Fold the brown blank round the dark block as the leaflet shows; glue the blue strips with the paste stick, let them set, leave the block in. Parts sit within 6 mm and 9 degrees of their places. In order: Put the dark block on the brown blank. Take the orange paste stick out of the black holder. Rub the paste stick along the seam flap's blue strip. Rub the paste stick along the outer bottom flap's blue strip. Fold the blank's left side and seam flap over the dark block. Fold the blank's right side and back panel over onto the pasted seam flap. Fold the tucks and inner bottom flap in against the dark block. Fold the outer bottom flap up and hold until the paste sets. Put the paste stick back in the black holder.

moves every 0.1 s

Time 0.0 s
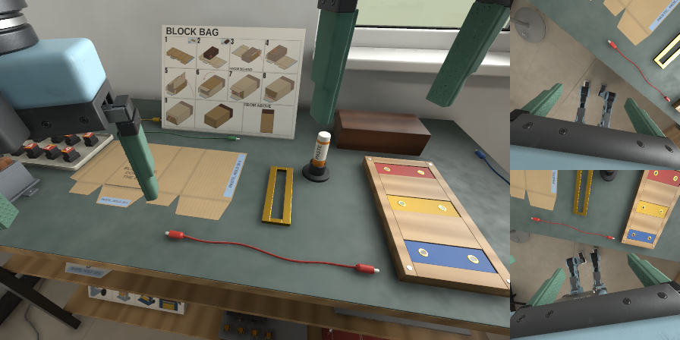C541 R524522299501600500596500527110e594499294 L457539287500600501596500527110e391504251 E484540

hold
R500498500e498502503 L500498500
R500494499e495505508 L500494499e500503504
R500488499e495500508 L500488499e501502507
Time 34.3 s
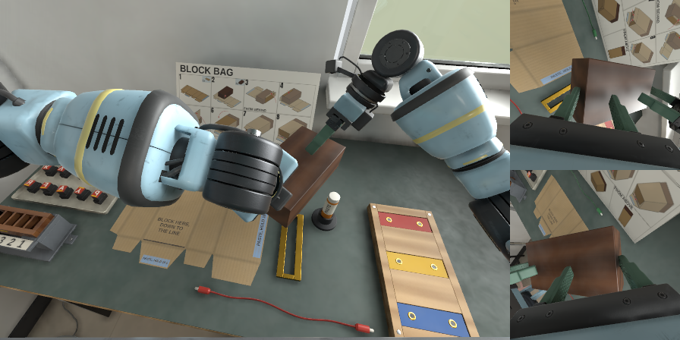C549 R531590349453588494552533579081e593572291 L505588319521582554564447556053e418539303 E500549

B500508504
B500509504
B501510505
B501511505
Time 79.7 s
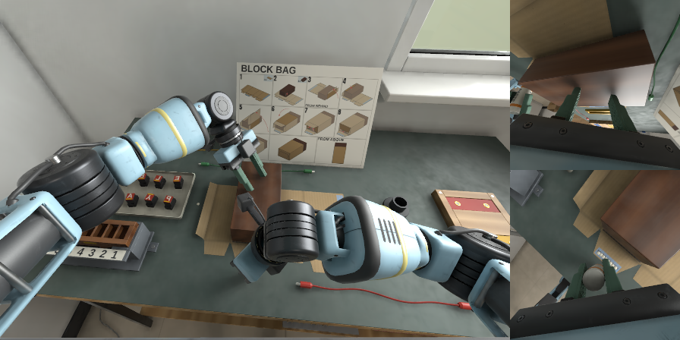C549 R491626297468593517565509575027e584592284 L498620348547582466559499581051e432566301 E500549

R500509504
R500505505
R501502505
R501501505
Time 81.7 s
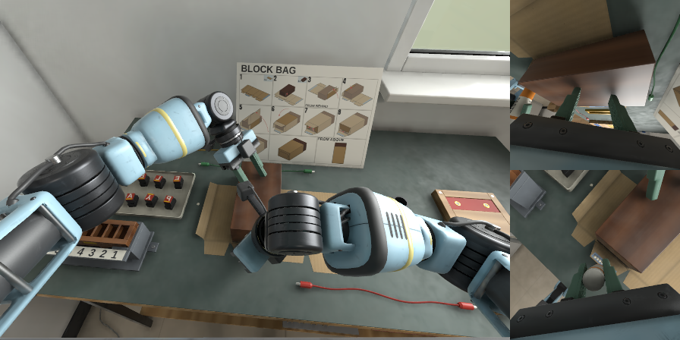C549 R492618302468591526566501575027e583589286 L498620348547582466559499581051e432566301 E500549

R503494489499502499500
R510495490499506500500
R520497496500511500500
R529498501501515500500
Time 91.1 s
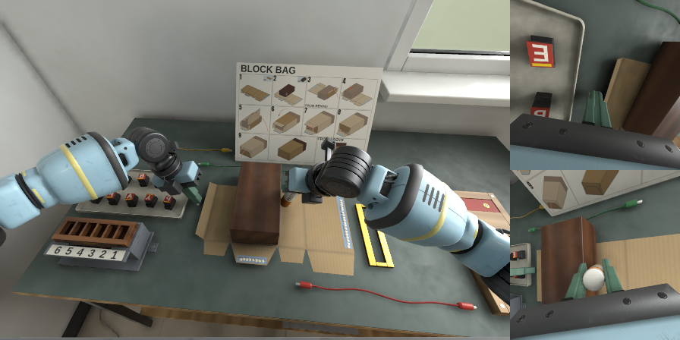C549 R520623341470584544595530508027e600589277 L456636344534594496594466492000e391572286 E500549

L511504499
L512498499
L512495499
L512486499
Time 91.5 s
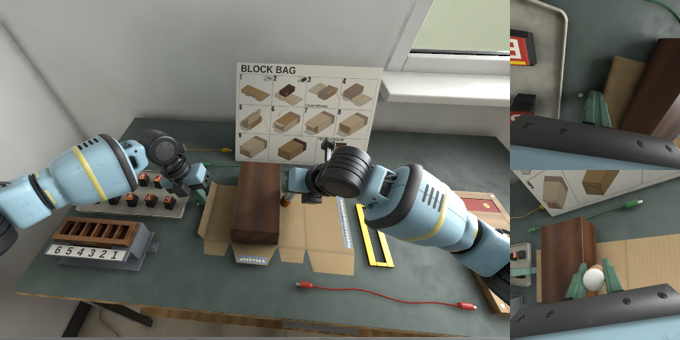C549 R519623341470584544595530508027e600589277 L461636344534594496594466492000e393573287 E500549

L511477499e501488506
L513474499
L516476499
L518480498
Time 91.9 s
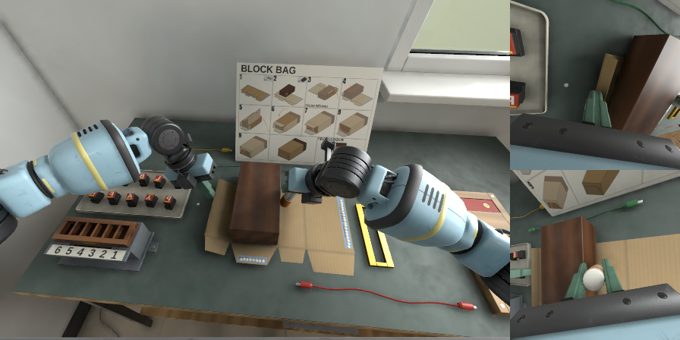C549 R519623341470584544595530508027e600589277 L467626343534594497594466492000e395568290 E500549

L519484499
L520488498
L521490498
L521493498
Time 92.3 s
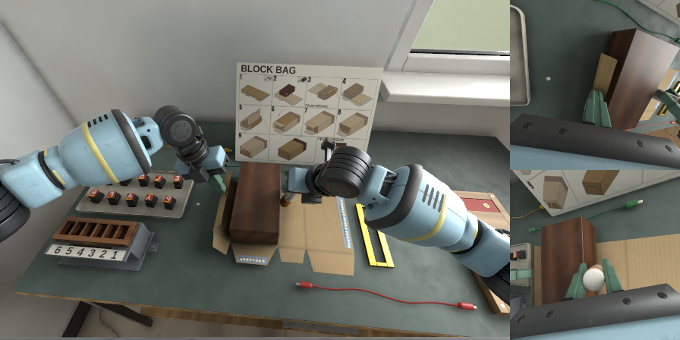C549 R519623341470584544595530508027e600589277 L476621342534594497594466492000e399567293 E500549

L520495498
L518497498
L517498498
L516499499
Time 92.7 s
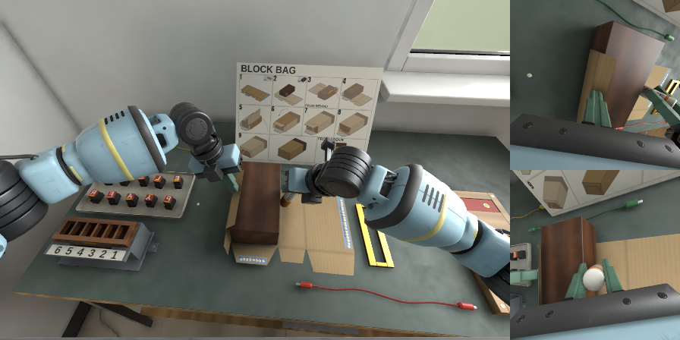C549 R519623341470584544595530508027e600589277 L484619342534594496594466492000e405567295 E500549

L516500499e511497505
L511503499
L506505499
L502506500
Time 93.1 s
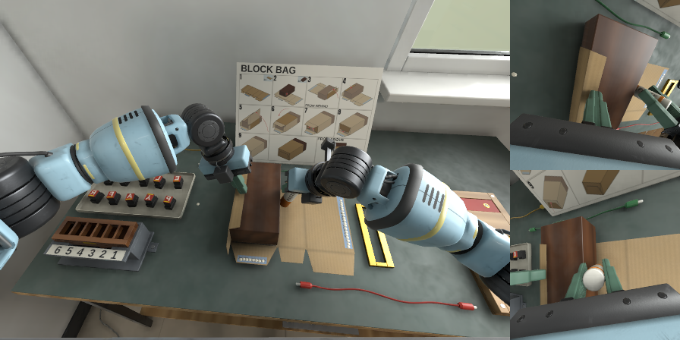C549 R519623341470584544595530508027e600589277 L489620341534594496594466492000e408566297 E500549

L500504500
L500501500
L498496500
L494491501
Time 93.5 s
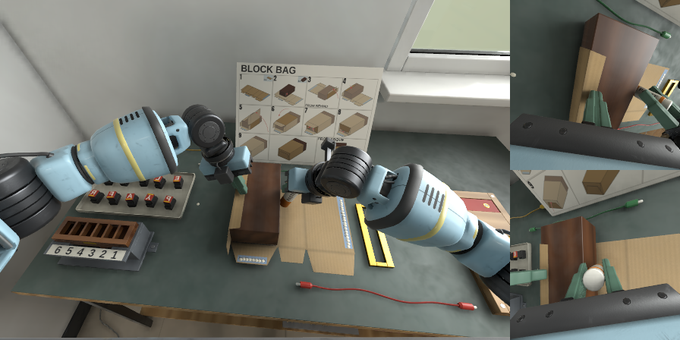C549 R519623341470584544595530508027e600589277 L489620341534594496594466492000e408566297 E500549

L488487502
L476489502
L465492503
L458497504
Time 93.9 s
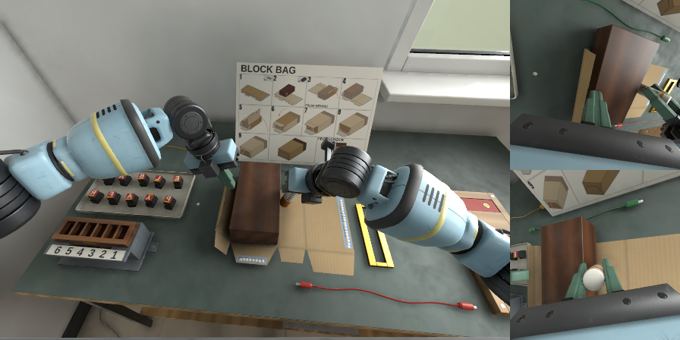C549 R519623341469584544595530508027e600589277 L479615342534594497594466492000e401564295 E500549

L458502504
L463509503e477499488
L469515503
L479523502
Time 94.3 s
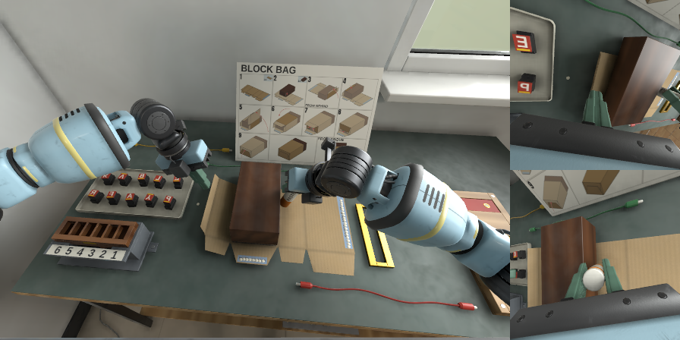C549 R519622341470584544595530508027e600589277 L463618343534594497593466491000e391564289 E500549

L491531501
L501534499
L509532499
L515524498
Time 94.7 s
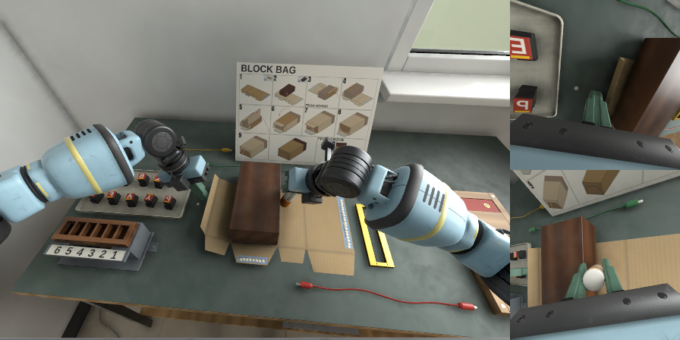C549 R519622341470584544595530508027e600589277 L462632344534594496593466492000e393571288 E500549

L521516498
L525509498
L527505497e517502508
L525502497e516500507
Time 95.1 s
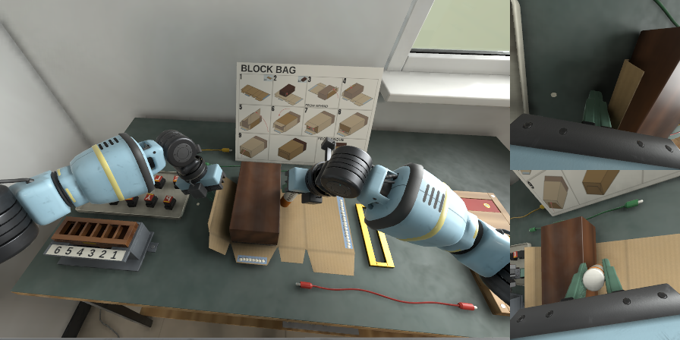C549 R519622341470584544595530508027e600589277 L473637342534594496594466492000e400574291 E500549

L523501498e515500506
L518501498
L512500499
L506499500
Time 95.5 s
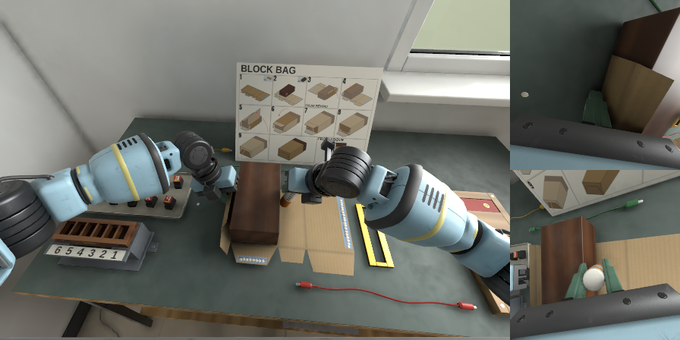C549 R519623341470584544595530508027e600590277 L480637342534594496594466492000e405574293 E500549

hold
L501500500
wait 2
R498500500
R496500500
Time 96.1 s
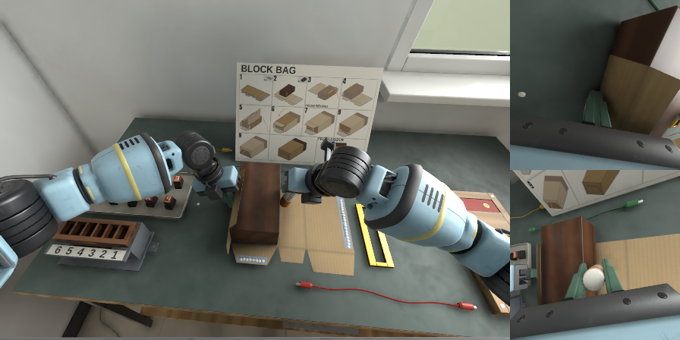C549 R519623341470584544595530508027e600590277 L481637342534594496594466492000e405574293 E500549

R495500500
R495500500
R494500500 L499500500
R492500500 L497500500
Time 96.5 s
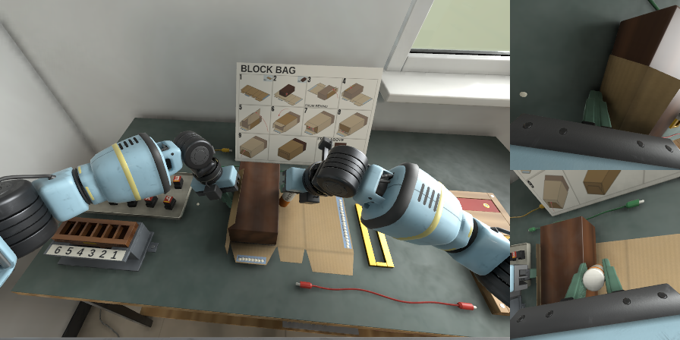C549 R518623341471585544595529508027e599590278 L480637342534594497594466492000e405574293 E500549

R491500500 L496500500
R491500500 L496500500
R492500500 L497500500
R495500500 L498500500
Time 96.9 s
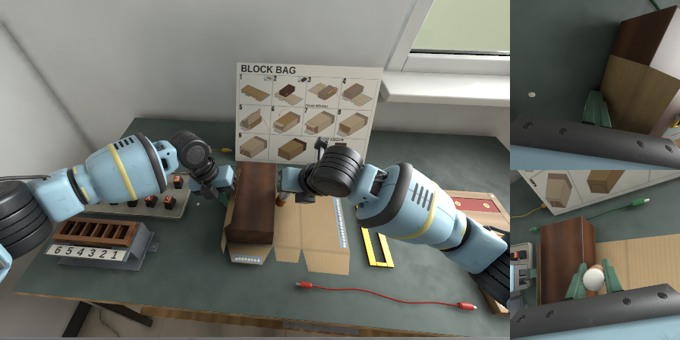C549 R516623342471585544595529508027e597590279 L478637342534594497594466492000e404574292 E500549

R506500499
R521499498499500501500
R539497496498503496500
R551493495498505490500e527483492
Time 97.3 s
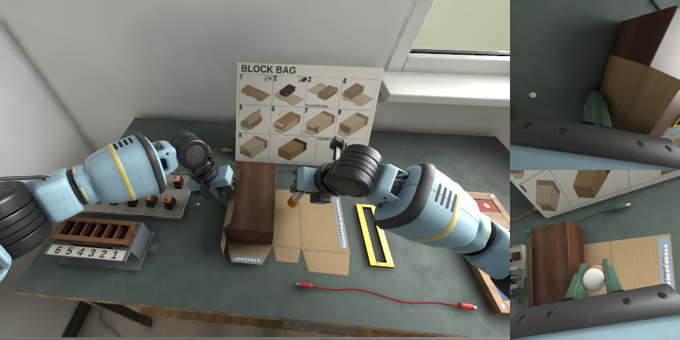C549 R527622340474586544596526505027e603588275 L478637342534594497594466492000e403574292 E500549

R556491494498507486500e526480494
R557490494497508484500e523480494
R554494494497507484500e518484494
R549500494497506483500e514488495
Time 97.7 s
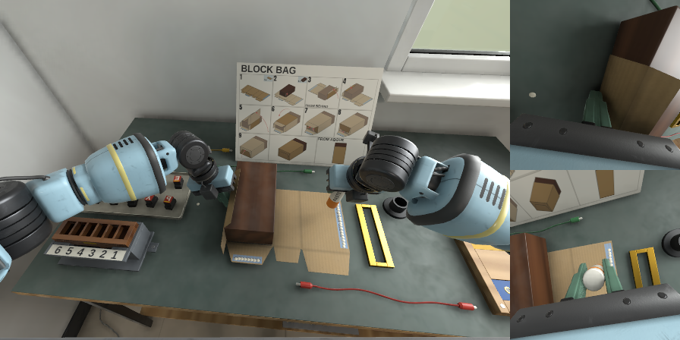C549 R551618338499591542600503495027e614580272 L478637342534594497594466492000e403574292 E500549

R539509495498505485500e508494496
R526515497499504488500
R514518498499502493500
R504516499
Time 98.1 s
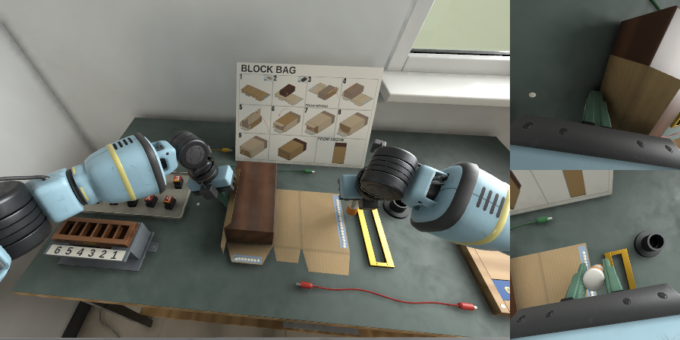C549 R561625336514591540599489491027e616580271 L478637342534594497594466492000e403574292 E500549

R500512500
R499509500
hold
R500501500
R500501499500500500500
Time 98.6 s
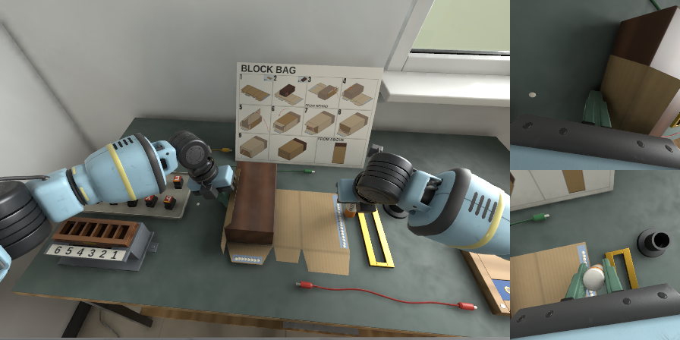C549 R561627337514591540599489491027e615581270 L478637342534594497594466492000e403574292 E500549

hold
R499501500
R497501500500500499500
R494502500
